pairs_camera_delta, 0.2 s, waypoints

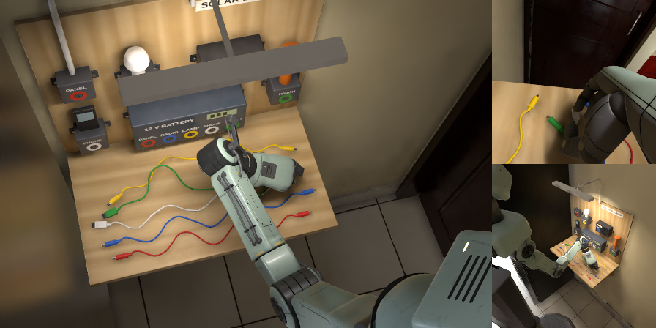R 73 19 1621, 4 14 99, 99 16 -6, 12, tips 23 35 129, 24 79 131, 8 53 90, -14 49 79. Base. Camera 2405, 7 -43 -90

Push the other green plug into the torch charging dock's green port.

position x=+0 y=+0 z=+1 rotation rx=-0.2 ry=-0.1 rz=-0.1 thumb thumb_x=+0 thumb_y=+0 thumb_z=+0 index index_x=+0 index_y=+0 index_z=+0 middle middle_x=+0 middle_y=+0 middle_z=+0 ring ring_x=+0 ring_y=+0 ring_z=-1 | base forward=+0 left=+0 turn_left=+0.0
